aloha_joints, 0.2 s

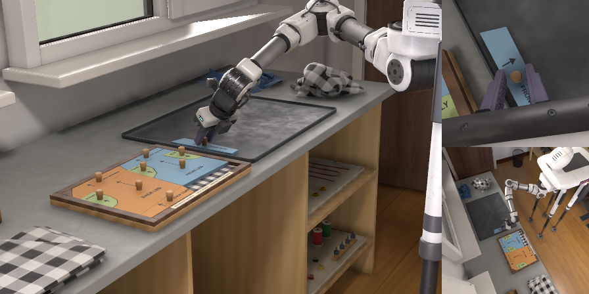R joints 32 104 -106 118 -123 80 111, 762 130 33, 59 -19 -79, -30 -95 0, 28. Torso joints 535. Base. Camera -329 1658 670, 53 -78 -33, -83 -55 -3
[0.565, 1.817, -1.852, 2.067, -2.140, 1.400, 1.936, 0.26, 0.535, 0.000, 0.000, 0.000]

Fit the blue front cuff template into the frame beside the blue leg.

[0.565, 1.818, -1.852, 2.067, -2.139, 1.401, 1.936, 0.00, 0.535, 0.000, 0.000, 0.000]
